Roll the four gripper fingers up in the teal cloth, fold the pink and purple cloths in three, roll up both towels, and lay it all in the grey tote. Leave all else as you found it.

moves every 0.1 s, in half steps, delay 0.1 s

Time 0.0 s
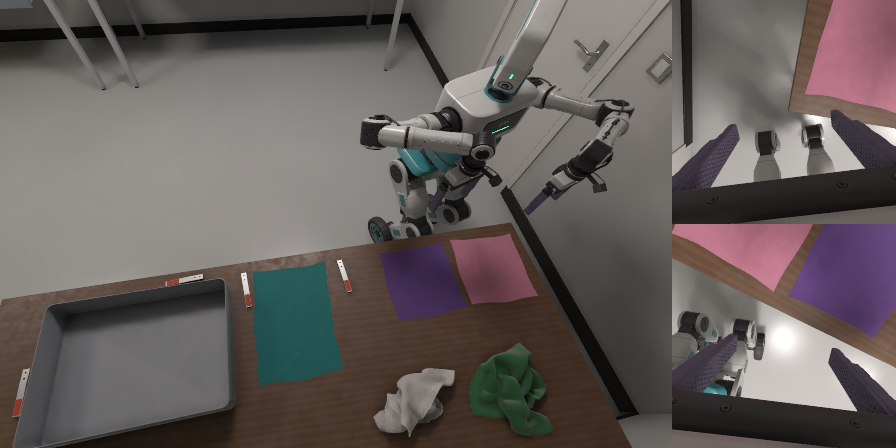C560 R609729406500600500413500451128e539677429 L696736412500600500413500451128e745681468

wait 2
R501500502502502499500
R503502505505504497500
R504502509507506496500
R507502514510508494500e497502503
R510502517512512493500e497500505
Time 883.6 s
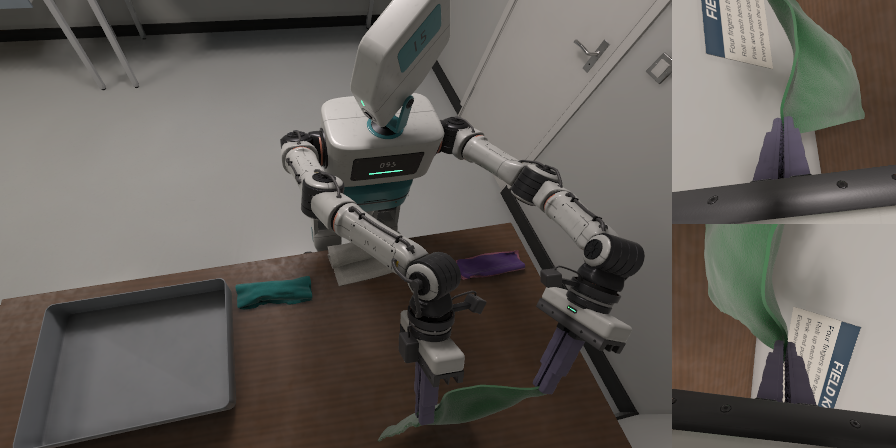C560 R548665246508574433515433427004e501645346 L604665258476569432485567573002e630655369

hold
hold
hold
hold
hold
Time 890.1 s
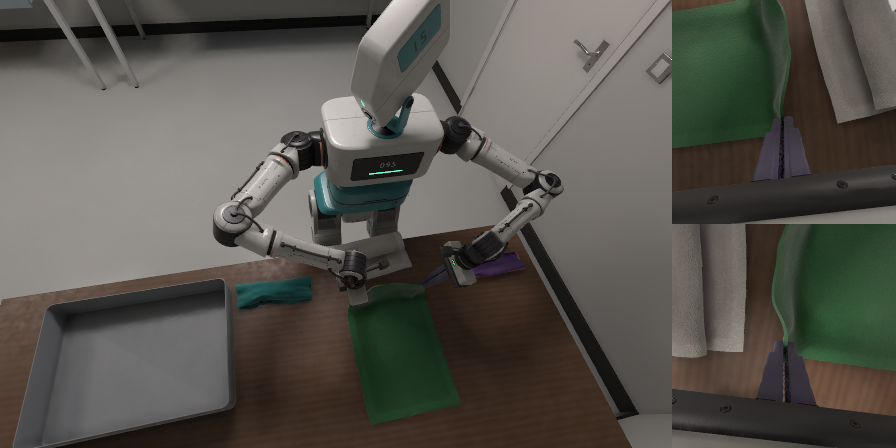C560 R531755329514599503520500402004e450670342 L588754341464593493479500598002e667693397

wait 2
R497506512508500502500 L497506512510500502500
R495512521518500502500 L495510521517500504500
R496512526522500502500e507508496 L496512526521500505500
R494512525522500503500 L496512526524500504500
R495512521522500503500 L496514524524500504500
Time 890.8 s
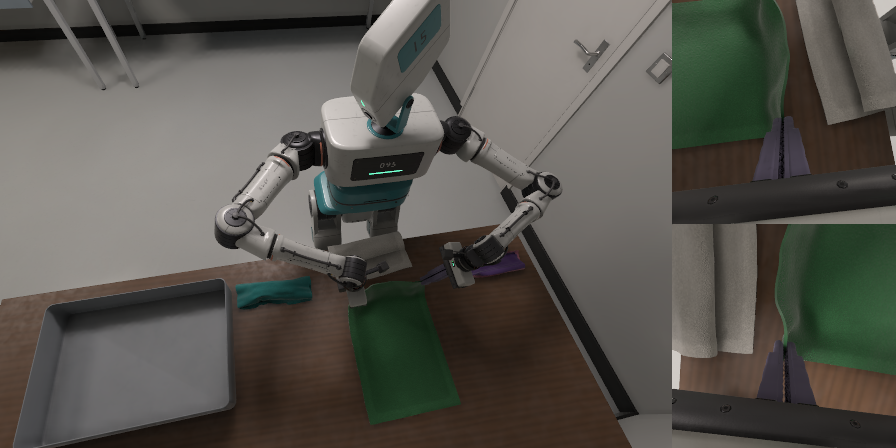C560 R530757333512598516520513403004e452672342 L587756346461592504479487597002e666695396

R495512521524500502500 L497512522523500506500
R495510519524500502500 L497510520523500506500
R498510518522500503500 L496510517522500503500
R498512516524500504500 L496510516522500503500e486506482
R497510514524502504500 L499510514524500504500e486504482
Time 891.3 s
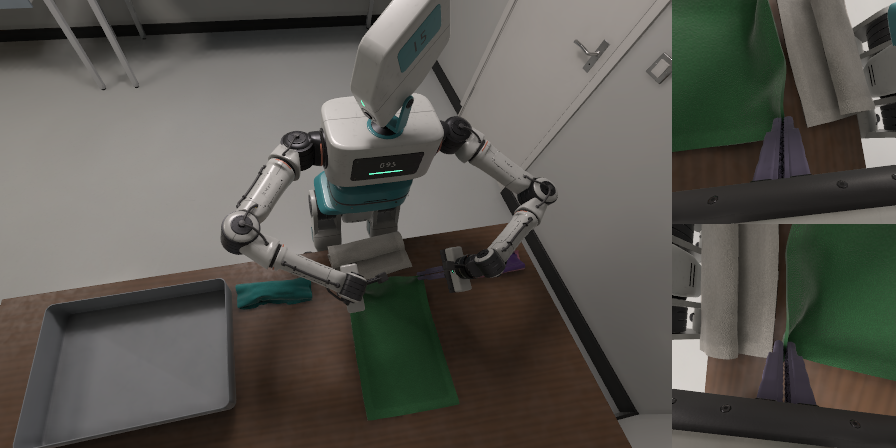C560 R529760339509593537519534408004e455678340 L586760351457587524481465592002e663697392

R497508514526502504500 L499510512526500504500
R497508512526502502500 L497508512527500507500
R498508510528502503500 L497506512529500507500
R498506510530500503500 L497506512530500505500
R499506510530500503500 L498508510528502505500
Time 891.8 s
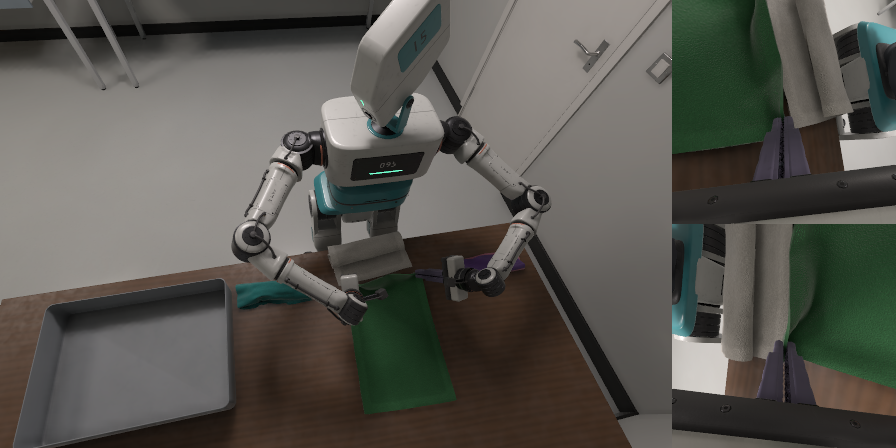C560 R528762342507580559516558420004e462686337 L585762354452575545483442580002e657701386

R498506508528502505500 L498506508528500505500
R498508508524502504500e528522497 L498506508524500504500
R499508506518500502500 L501508504520500503500
R500508498514500503500 L502508499514500501500
R502508490512500503500 L500508492512500503500
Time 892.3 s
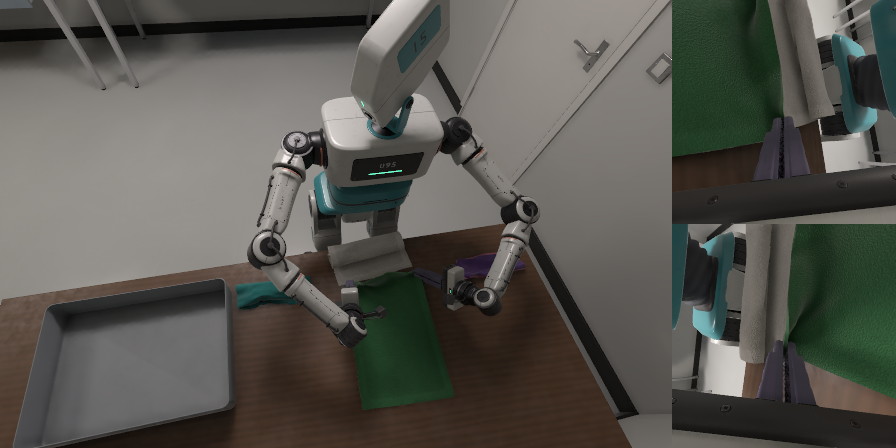C560 R527764344506565576514574435004e470693336 L585764356449562560486425565002e650706381

R504510484510500502500 L502510484510500502500
R503510478508500502500 L503510478508500502500
R504510476506500501500 L504510474506500501500
R504510476 L506510475
R505510479 L505508479502500499500
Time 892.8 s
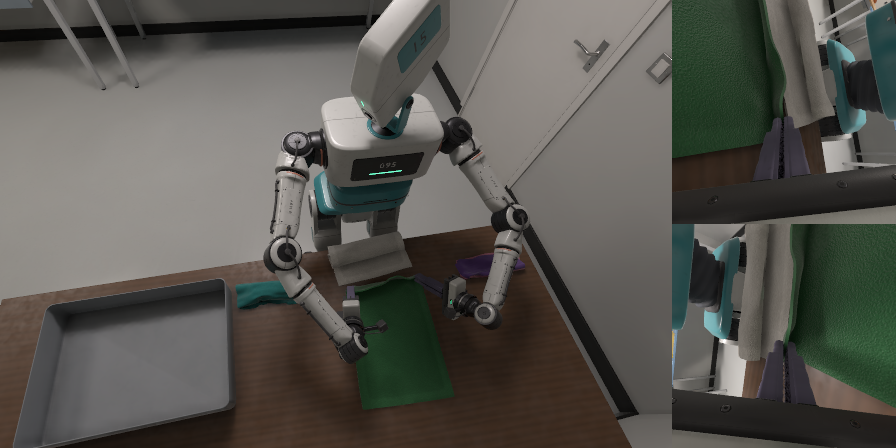C560 R529767338505559581512580441004e480698336 L586766351448556565488420559002e642709376

R505508479 L505508481
R505508481 L503510480
R502508482 L502508482
R502508482 L502508482
R504508484 L504508483
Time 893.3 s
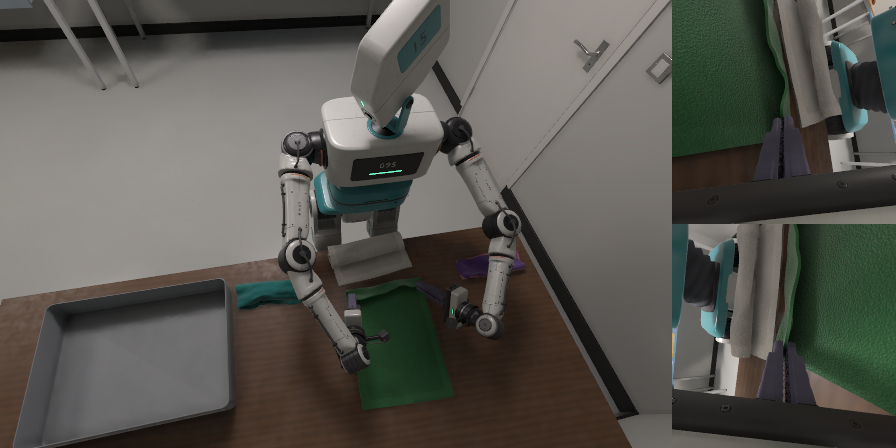C560 R530769333505559580512580441004e489702337 L587769345448555565487420558002e635709371

R502504490 L502504490
hold
hold
hold
R500502498502500500500
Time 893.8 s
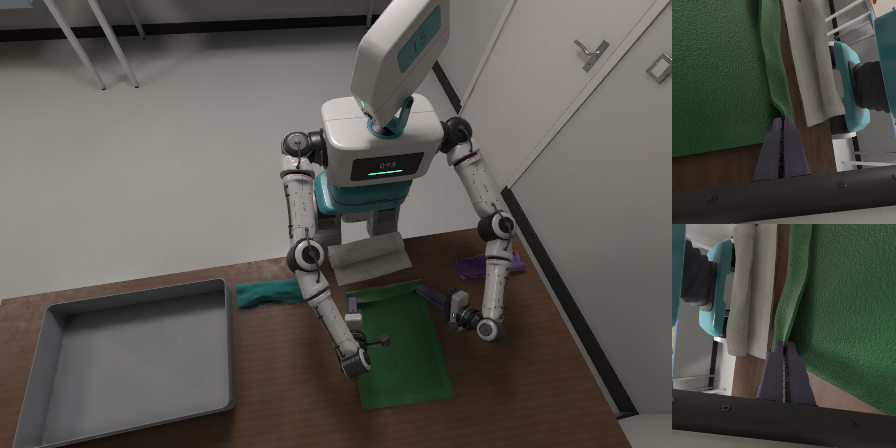C560 R530770331505559580512579441004e492702338 L587769344449556565487420558002e633709370

hold
R501500502500500500504 L500500502500500502510
R499498504 L499498504500500502505
R499496504500500500506 L499498504500500500507
R501498504 L499498504e504492499
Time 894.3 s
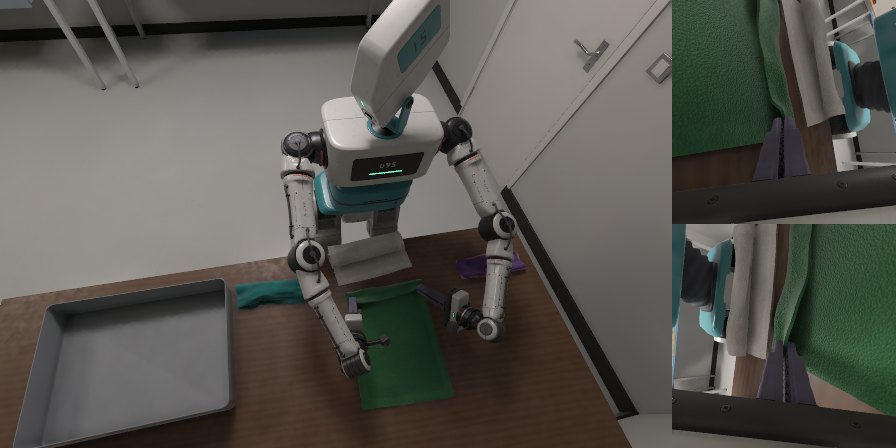C560 R530770332505559581512580441009e491702338 L587769344448556565488420559009e634709371

R500496502500500500504 L500496502
L500494500500500500509
R499494498 L502494499
R500492494 L505494495
R499492489502500500500e526496502 L509492490
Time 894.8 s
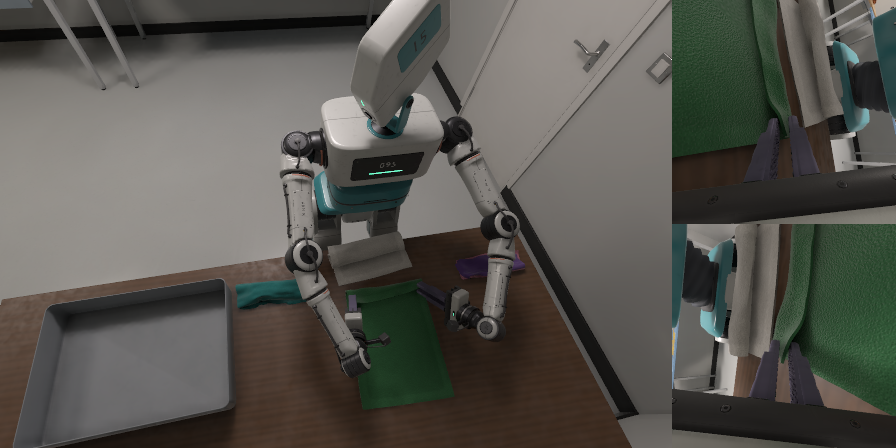C560 R530768332505559581512580441013e491702337 L588768344448556565488420559014e635708371

R500492484e546496507 L512490485
R500490484e544494507 L510490484
R501488490e534488504 L507490489
R501486490498500500505e522480502 L506490493500500500504
R502486490494500499500 L501488496497502497500
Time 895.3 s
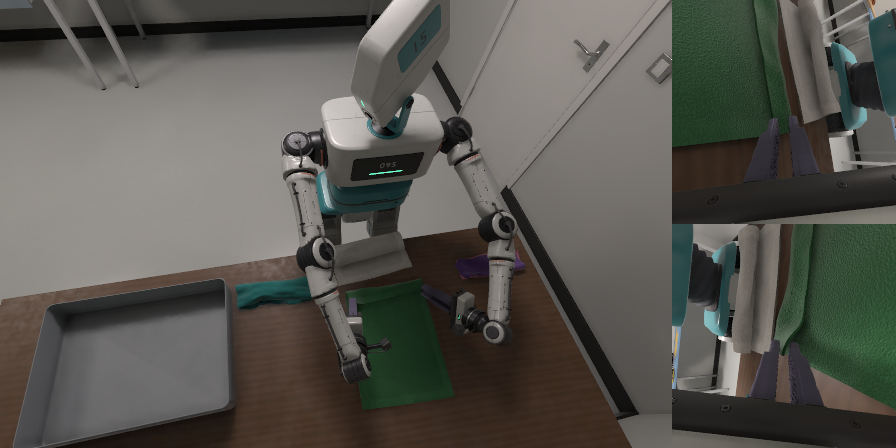C560 R530766328505558581512580442013e501699339 L590765341448556565488420559014e631706369

R507488498492500500507 L495486497493504494507
R512486501488500499500 L488484497487506493500
R516484502482498498504e453430488 L484484498482506489510
R520484503476498496500 L482484498479508486500
R522484503472500495500e446432495 L481486495477510486503
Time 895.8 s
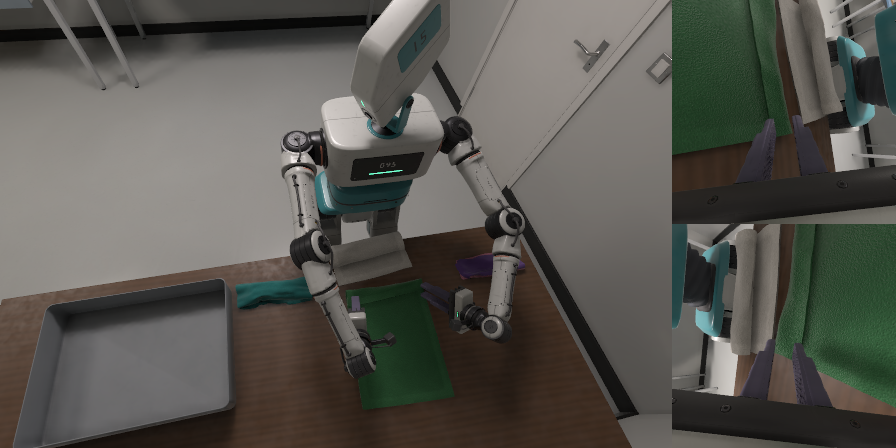C560 R533762328505568573514572432024e491681335 L588761340456566560485428568024e638700370

R519488505470500495500e449440497 L481488495475510485500
R517490504470498495505e452450502 L484490496473508485503
R514492503472498497500e455462505 L490492498473506485500
R510496502472500497500e455472505 L492496498475506485500
R505500505474500496500e455476507 L496500501476504488500
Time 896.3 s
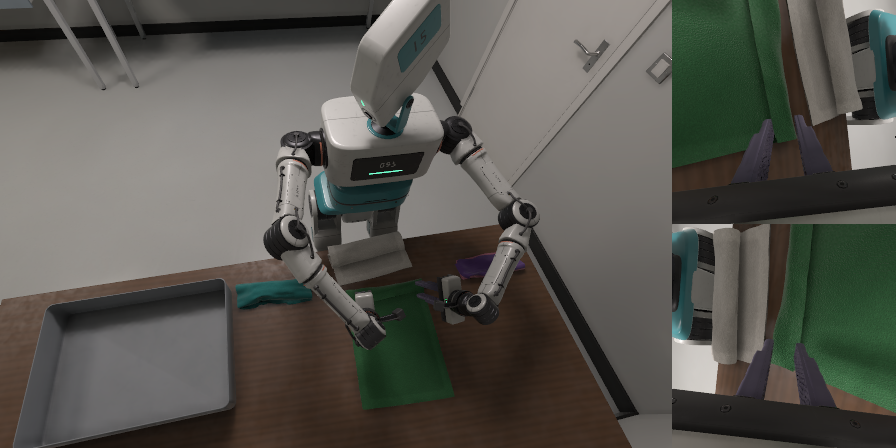C560 R538759329507585552517550415029e478669336 L583759339472585544482450585030e644693372

R500502506474498496505e457480508 L497502503476504490504
R498504510472498497500e459484508 L499504510476502490500
R497504512472498497500e460480511 L499504512474502489500
R499504514470500497500e470472513 L496506516472502489500
R498504516470500497504 L496506517471502491504
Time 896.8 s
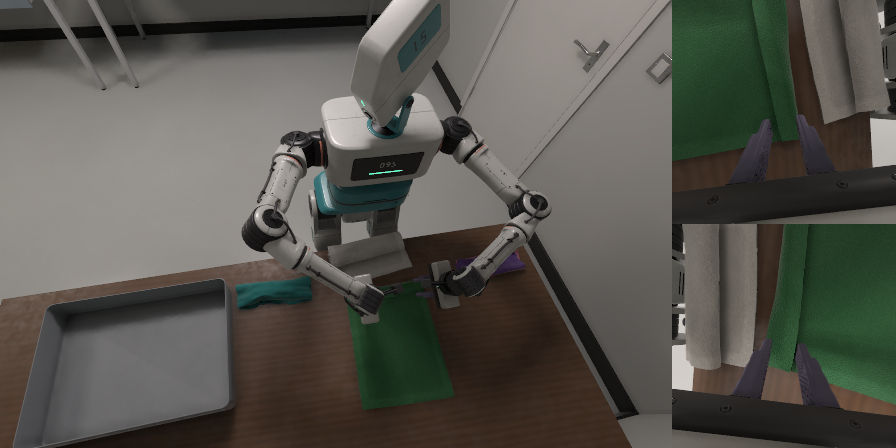C560 R538760331509596527520525405034e467662339 L583759341483596522480475595034e651689377

R495506521469500498500e480470514 L497506520471500493500
R493506521468500498500e481478512 L497506522469500492500
R492508523466500498500e485484509 L494506525467500492500
R495508521469500498500e495490505 L494506523471500493500
R499504512484500498500 L497504514484500496500
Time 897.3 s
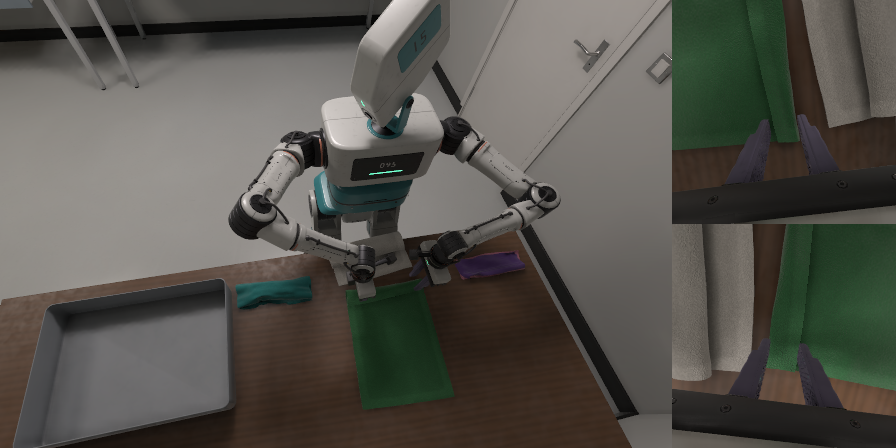C560 R536762337512599497520494402038e463656341 L581761347491599493480506598038e656687382

R501500502496500499500 L499502504496500499503
R499500498
hold
hold
hold
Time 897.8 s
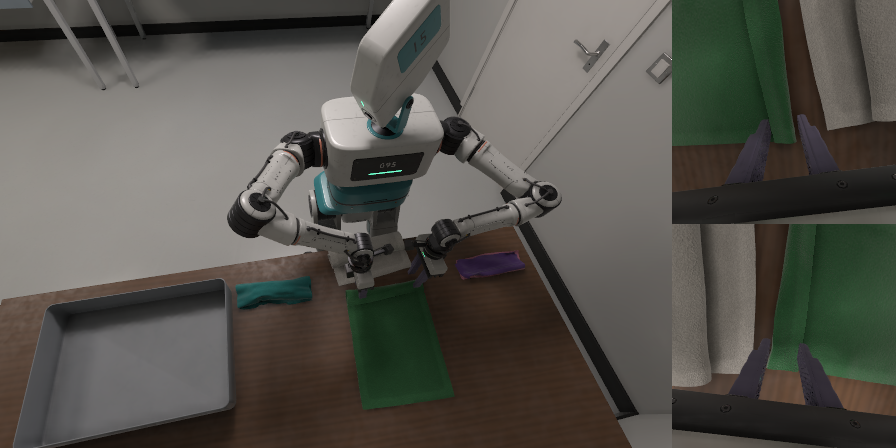C560 R536762338513599492520490403038e463656341 L581762348492599488480510597041e657687382

hold
R499510506502500500503 L500510502502500500500
R499520510504500501500 L499520504504500501500
R500526508 L499524504504500501500e500506500
R499526504502500500500 L500526502e500506500
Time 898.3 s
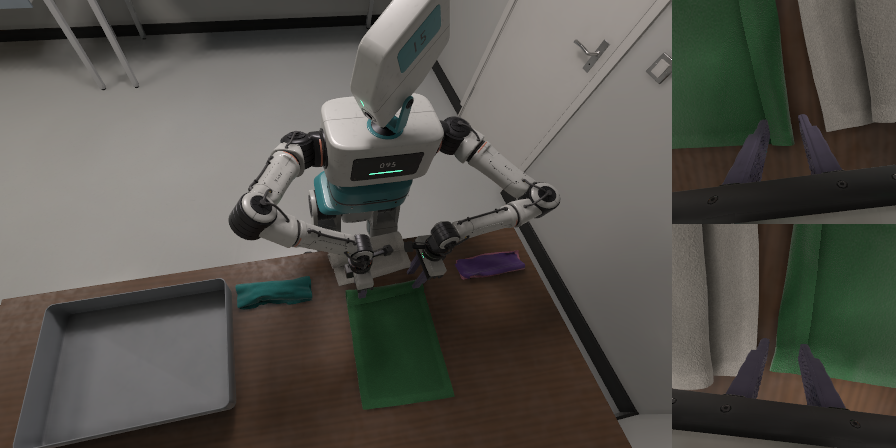C560 R536765339512599494520492402041e464658340 L581765349492599490480508598041e656689382

R500528502e498530491 L500528500
R500530500e494546490 L500532500
R500528498 L500528498
R499522496 L500522498
R500512498
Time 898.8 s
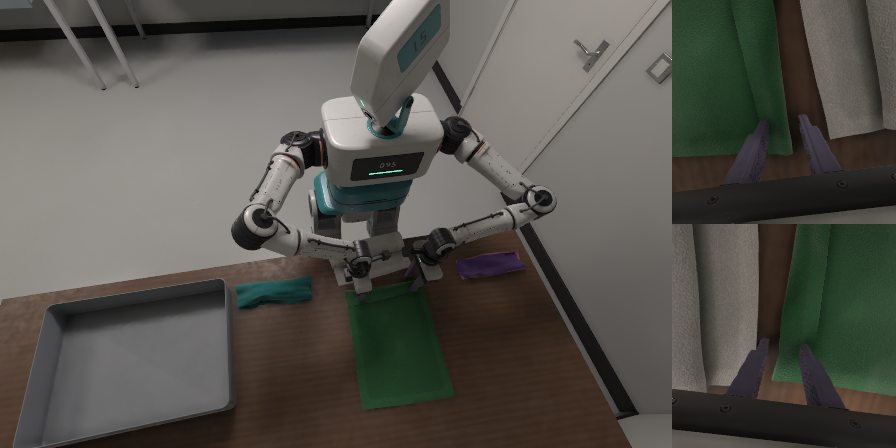C560 R536773339512599495520492402041e464666338 L581772349492599491480508598041e656692382

R500504500500500500494 L500504500500500500494
hold
R500502500500500500488 L500502498500500500489
R500502500498500500500 L500500498498500500500
R500504502498500500495 L500502502498500500495
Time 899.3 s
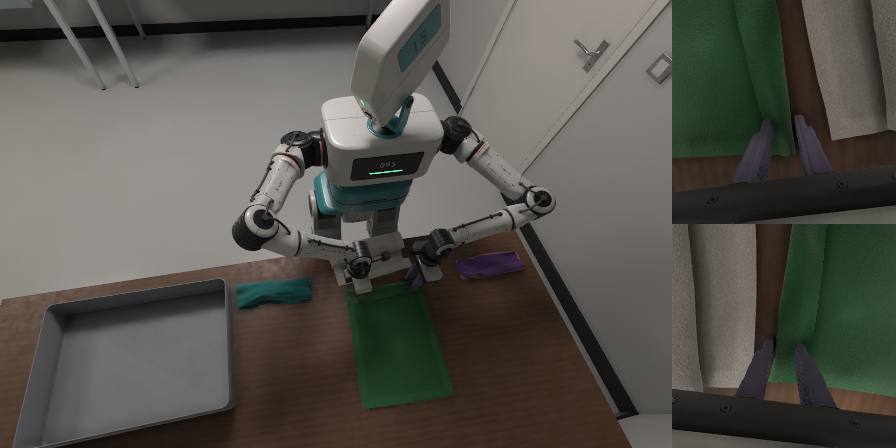C560 R536773339512599493520491402030e464666338 L581773348492599490480509598030e656692382

R500502502496498499500 L500502502496500499500
R499502504496500499493 L500502500496500499493
R500502502496500499500 L500502500496500501500
R498504501496500499495 L500502502496500501494
R498502501496500499500 L500502500494500499500
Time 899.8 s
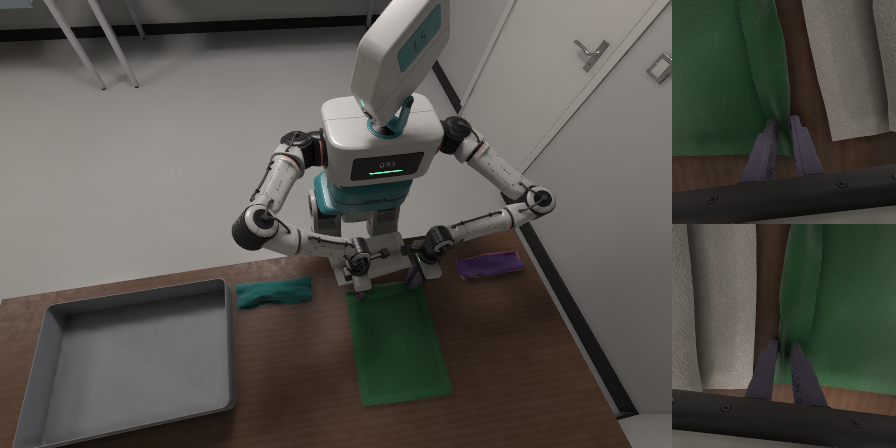C560 R536773339513598489520486403015e464666338 L581773349492599485480513597014e656692383

R498502501496500499493 L500502500494500499494
R500502500496500501500 L500502500496500499500
R500502500496500501500 L500502500498500500500
L500502500498500500500
hold
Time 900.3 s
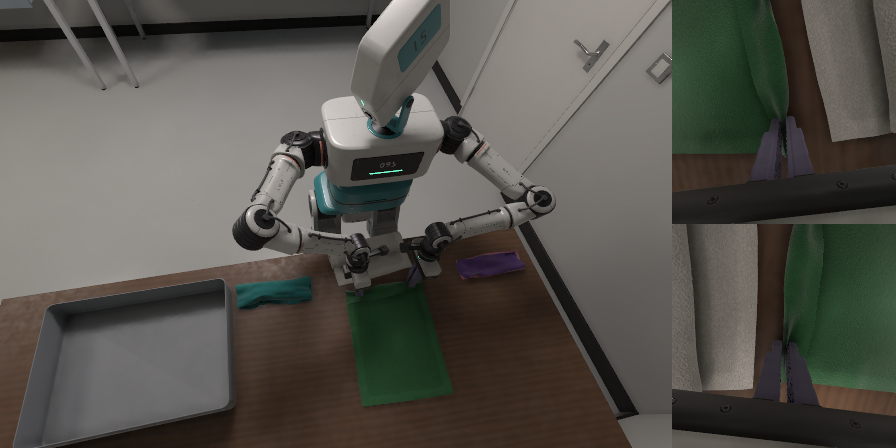C560 R536773339514598485520483404008e465666338 L581773349493598481480517596007e656693383

hold
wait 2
R498494501504500501500 L501492502504500501500
R497486505510500502500 L500486506510500501500
R498484508514500503500 L499484506514500501500
R498484508516500502500 L496484507516500504500
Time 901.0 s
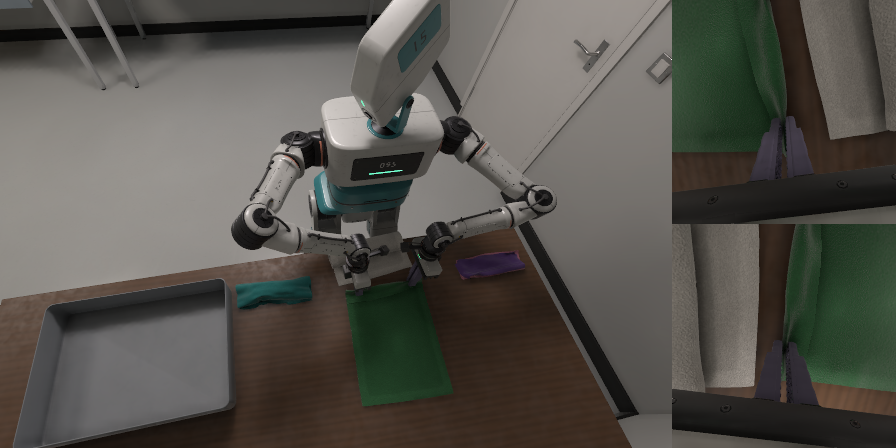C560 R536771340512599490520487403007e464665339 L581771350493599486480512597007e656691382

R498486508516500502500 L496484507517500504500
R498488508517500504500 L498486508517500504500
R498490508521500505500e502500499 L498488510519500505500
R499490510524500504500 L499492510523500506500
R499490510526500504495 L498492510525500506500
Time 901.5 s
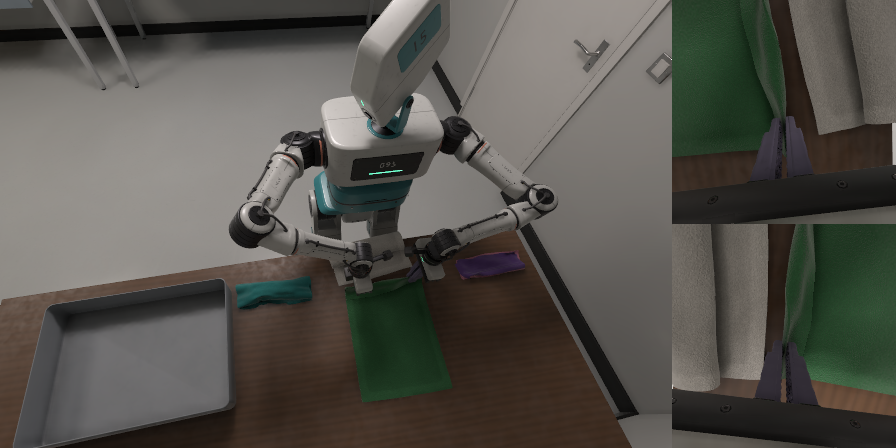C560 R535767342509599507520505402006e463665339 L580767352489599503480494598006e655690381

R498492510528500505500 L497492512528500505495
R498492510530500505500 L497492512530500505500
R497494512530500505500 L497492512529500507500
R499494510530500503500 L499492510529500507500
R498494510530500503500 L499494510529498507500
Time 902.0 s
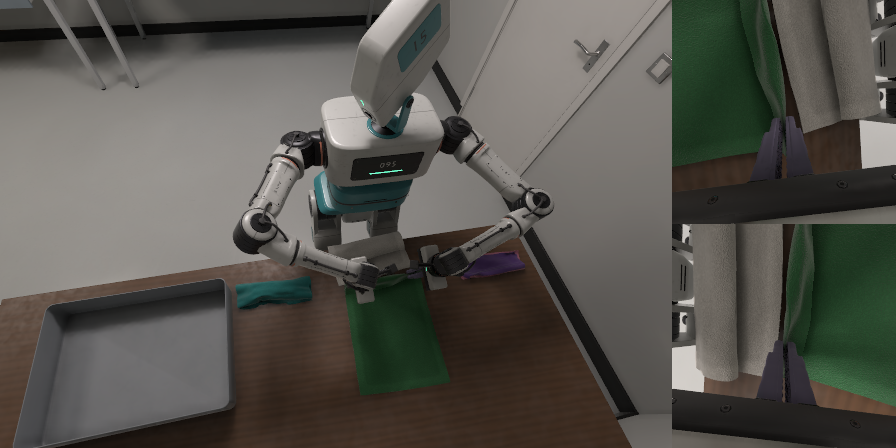C560 R535765345505594534519532407004e465672337 L580765355482594530481467593004e652693378

R498496508532502506500 L498496508529498507500e481508485
R498498508532502506500e527528492 L498498508531500508500
R500498506532500506500 L499498506531498508500
R499498506532502506500 L499498506531498508500
R499498506532502504500 L499498506531498510500
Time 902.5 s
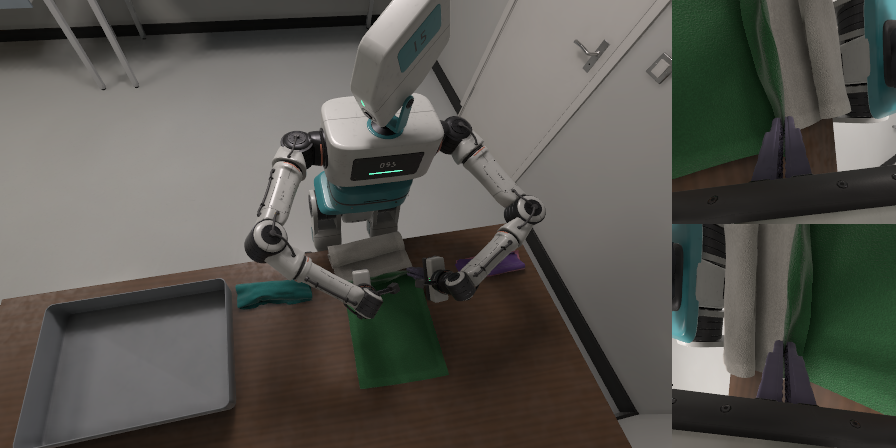C560 R534764347501580560516559421004e472681335 L579763357475580555483441579004e645697374

R499500504530502503500 L499500504529498507500
R500500502526502504500 L500502502525500506500
R500500500522500503500 L500502500521500505500
R501502496516500502500 L501502494516498504500
R502504490514502501500 L503504488514498503500
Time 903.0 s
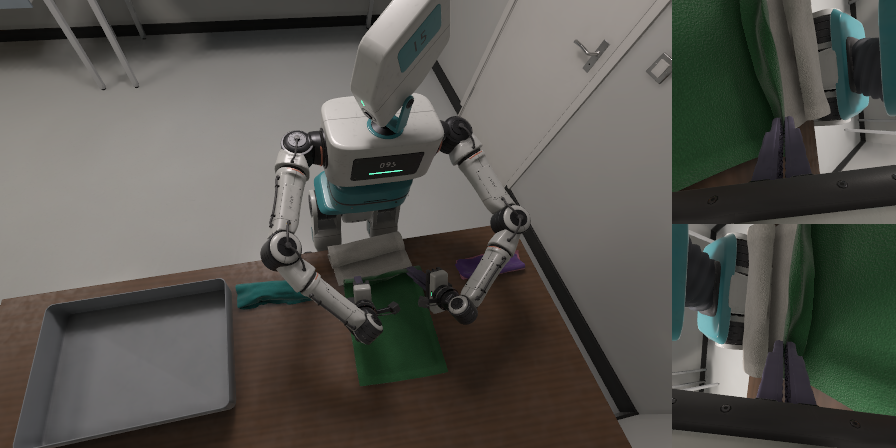C560 R534764347500563578513577437004e479691335 L579764357469563571487423562004e638703371

R504506483512502503500 L502504482512498503500
R504506476510500502500 L503506478510500502500
R504506476508500502500 L506506477508500502500
R504508476506502500500 L506508477
R505508479 L506508477502498500500
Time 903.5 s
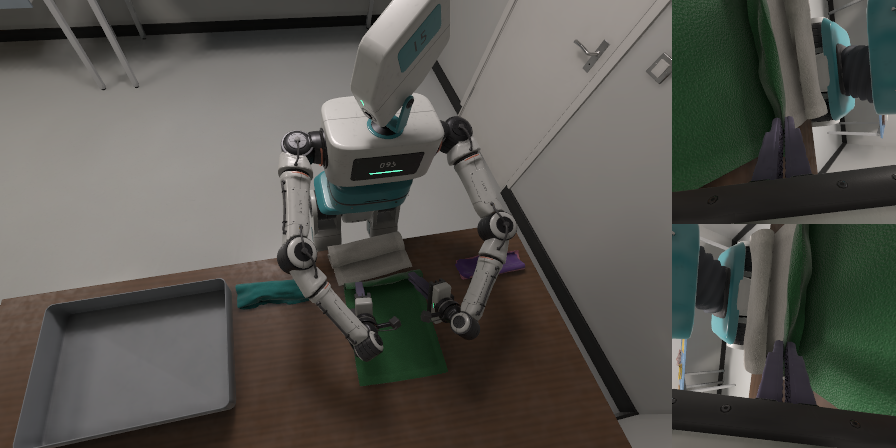C560 R535765342500555583511583445004e490698337 L580765352467555577489417555004e627706367

R505508479 L505508479
R503510478500502500500 L505510481500498502500
R503510478 L503510480
R505510479499502498500 L503510478498498501500e466490489
R504508483497502497500 L505508481496498501500
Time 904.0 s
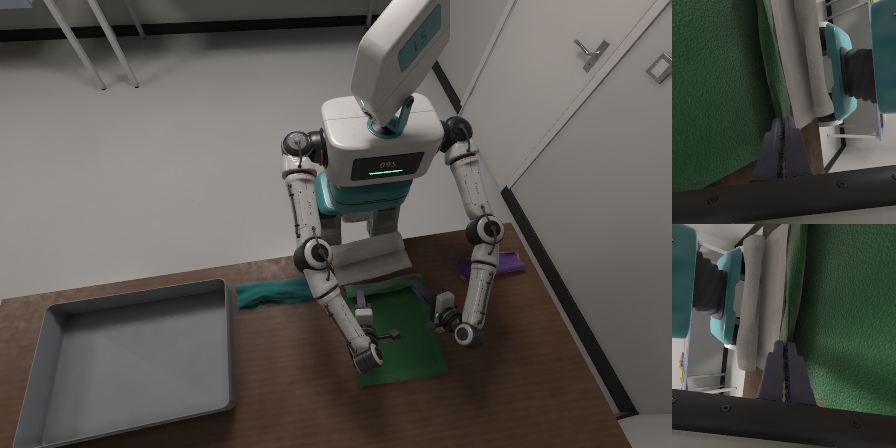C560 R537768336503555584511583445004e500703340 L581767346465554576489417554004e618706364

R502506490 L503504486
R501502496 L501502496500498500500
hold
hold
hold
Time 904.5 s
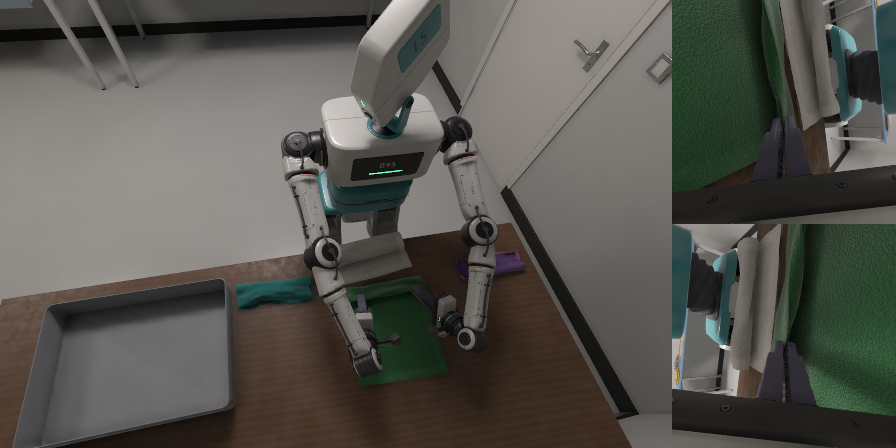C560 R537769334504556583512582444004e503704341 L582768343463556574488418556004e616705363

hold
hold
L500500502
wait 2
L500500500
hold
R500500502500500500510 L500500502500500500510
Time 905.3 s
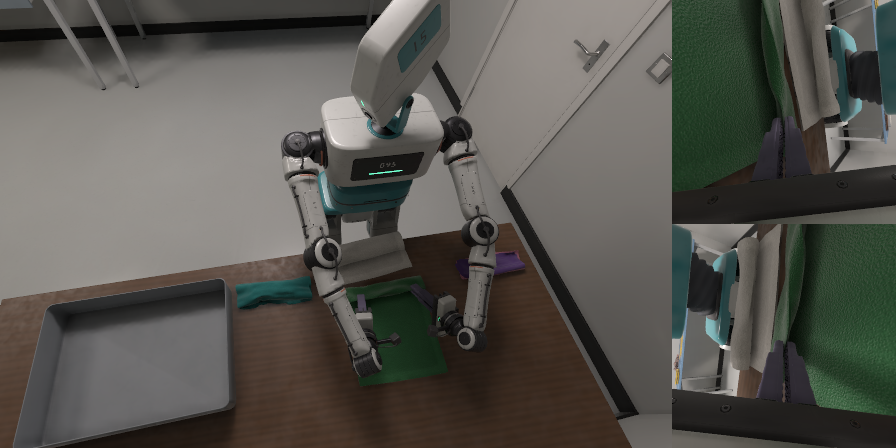C560 R537769334504556583512582444004e503704341 L582768344463556574488418556004e616705363

R499498504500500500503 L499500504500500500503
R499498504500502500506 L499498504500500500506
R500496502 L499496504
R500496500500500500500 L500494502
R500496500500500500509
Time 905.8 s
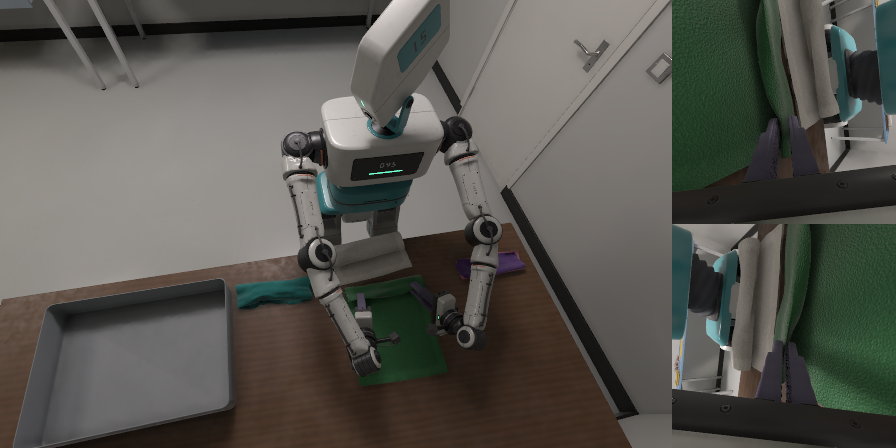C560 R537768334504556583511582444010e499703339 L582768344463556574488418556010e619705364

R500496500498500500500 L502496499500500500505
R499494496 L503494497498500500500
R499492489494500499500 L504492491494500499500
R500492485490500498500e484474490 L505492487490500498500
R498492483488500497500 L505490487488500497500
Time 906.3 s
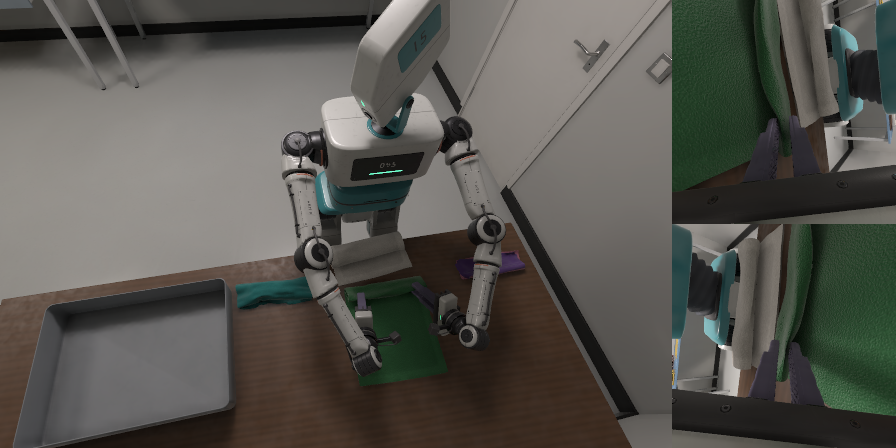C560 R537766332505560580512579440015e496699338 L583766343464559572487421559015e622703364

R500490485486500497500 L507490487486500499500
R500488492484500498505 L504490491484500498504
R501486496482500498500 L501486494483500496500
R503482497480498497508 L499482498481502493508e541464508
R502478499478498497500 L498480500479502493500e543458511
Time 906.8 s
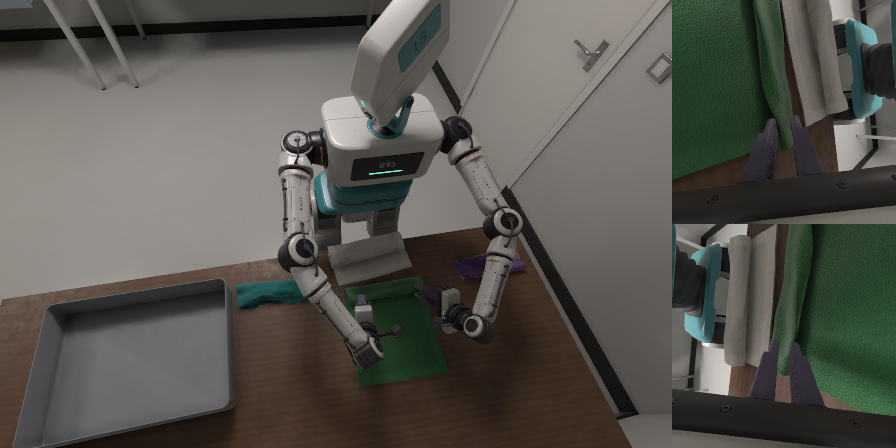C560 R537763330506572570515568429023e485688335 L584763340467571562485431571023e632695366

R502480500476498498504 L498480500477502492503
R502480500474498498500 L496480499475502492500
R504484501472498497503e462444505 L496484499473502493504
R502490500472498497500e463450507 L498488501473502493500
R501494502474498498500e467460508 L499494504475502492500
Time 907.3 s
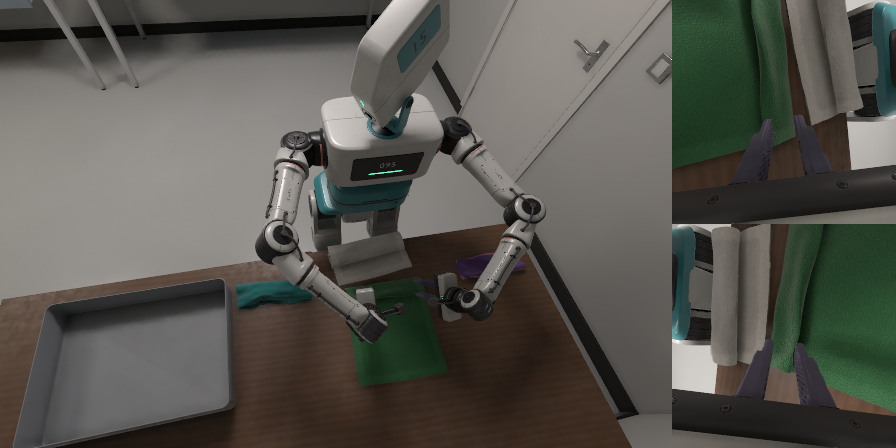C560 R537758330506587549518547414030e474674335 L583758340475587543482452586030e644686371

R499500504474498498500 L499500504475502492500
R498504508474498498504 L499504506475502492504
R499502510474500498500 L498504510473500493500
R497504514472500497500 L496504516473500493500
R496504516472498497500 L498504518473502491500
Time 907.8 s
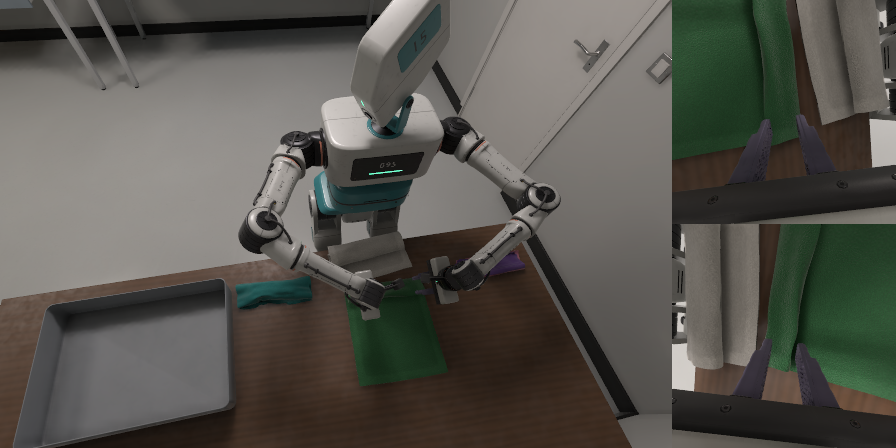C560 R537759333508597525520523405034e466665338 L582759343482596520480477595034e651680377

R496506517472500497504 L497506520473502491504
R495508519470500495500e490462514 L496508524473500491500
R494508523470500497500 L494508525471500493500
R494508525470500497500e499472510 L495510528471500493500e508486510
R497508520478500497500e499490504 L497508522479500495500
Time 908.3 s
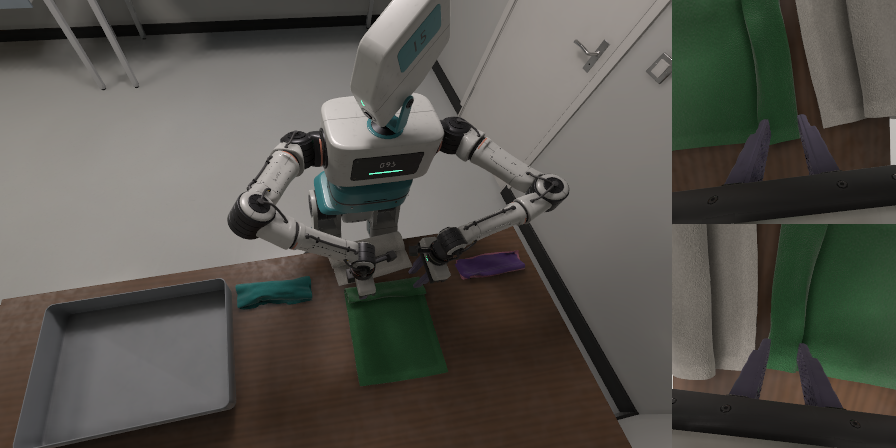C560 R536761339512599496520494402038e463656342 L581761349491599493480505598038e656677381

R498504510490500498500 L498502510490500498500
R500502502498500500503
hold
hold
hold
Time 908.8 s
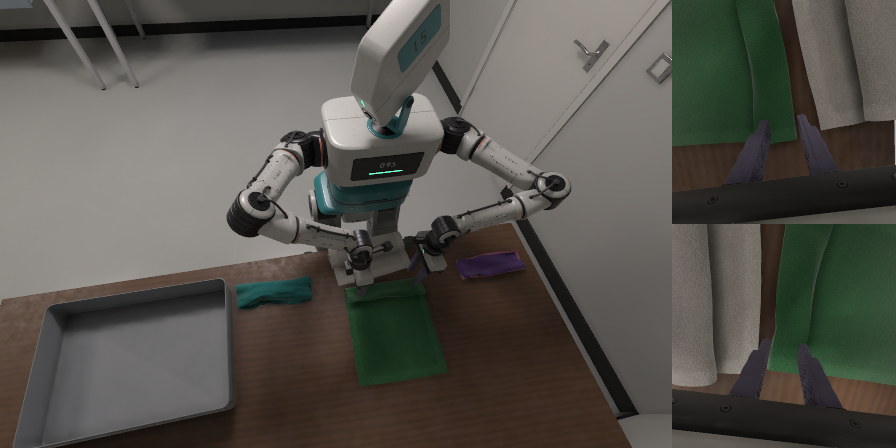C560 R536761340513599492520489403038e463656342 L581761351492599488480510597038e656676381

hold
hold
hold
R498510501 L498512501502500500504
R495520503498500500500 L498524501504500501506
R495526505498500500503 L500528502504500501500
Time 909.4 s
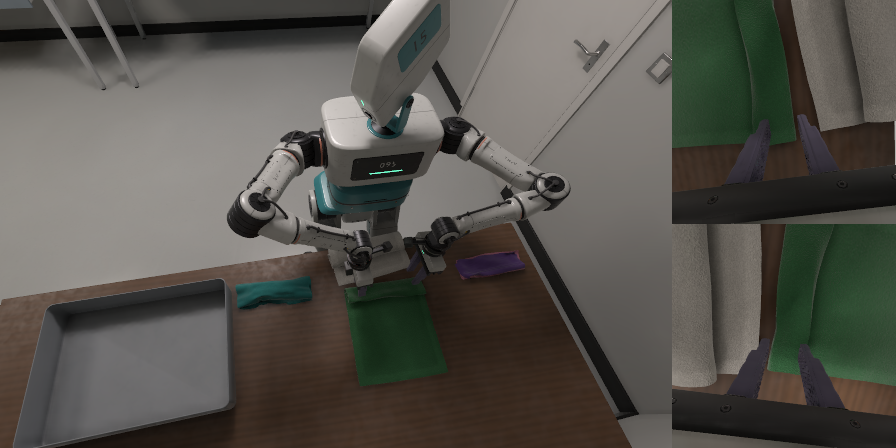C560 R535764340513599492520489403041e463657341 L580764351491599490480508598044e655678381

R497526503498500500500e502526492 L500528500
R500528500e498528491 L500530500502500500500
R499530498498500500497e498534491 L500530498
R499528498e498530493 L501526496
R500522498 L500522498498500500497
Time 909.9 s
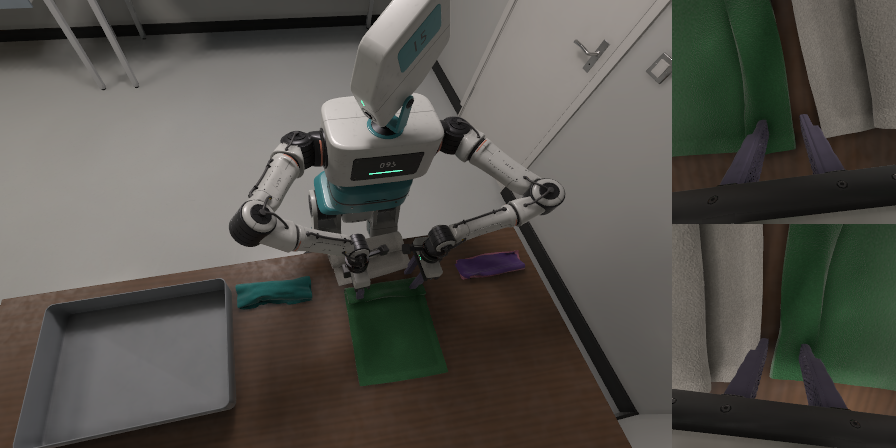C560 R535771340513599490520488403044e463665339 L581771351491599491480507598044e654682380

R500512498 L500512500
R500504500500500500495 L500506500500500500493
hold
R500504502500500500495 L500504500500500500487
R500504502498500500500
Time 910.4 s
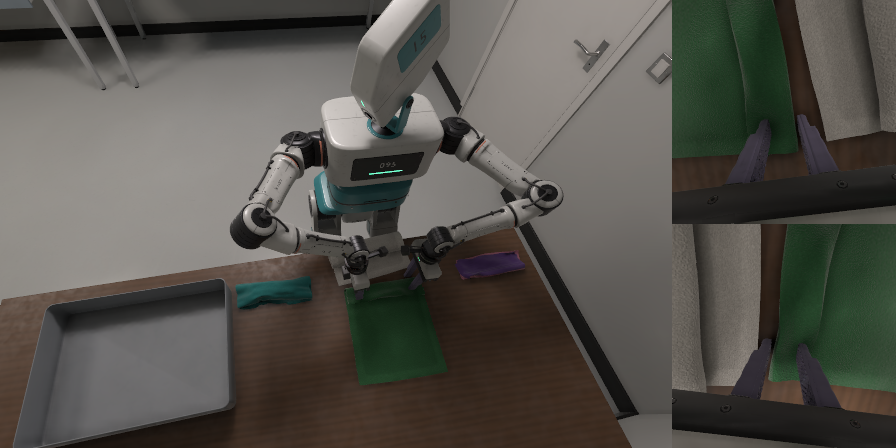C560 R535772340513598489520486403031e463665339 L580772350491599489480509598031e654683380

R499504504496500499493 L501504504500500500493
R499504504496500499500 L501504504498500500500
R499504504496500499494 L499504504498500500494
R499504504494500500500 L499504504498500500500
R498504501492500500493 L500504502496500499494
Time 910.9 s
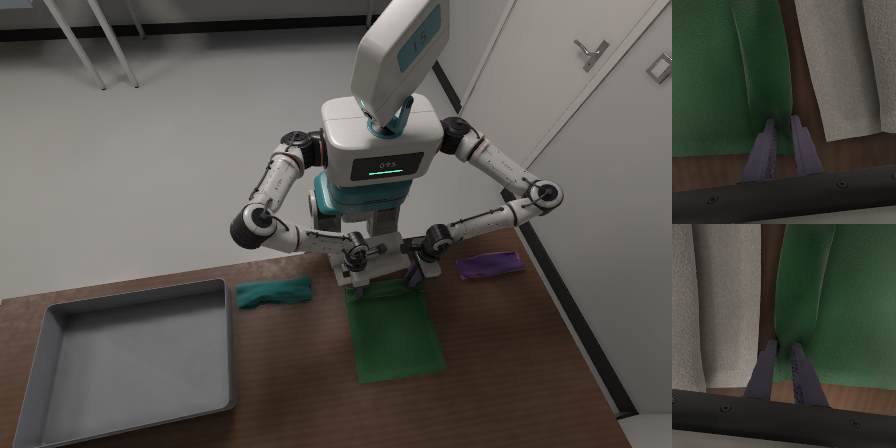C560 R535772340514598483520481404020e464666339 L580772350492599487480512597020e654683380

R498504501492500498500 L501504502496500499500
R498504500492500498492 L501504502496500499494
R498504500492500498500 L500504502496500499500
R498506500494500499495 L500504502
R499506498496502501495 L500502502500500500500
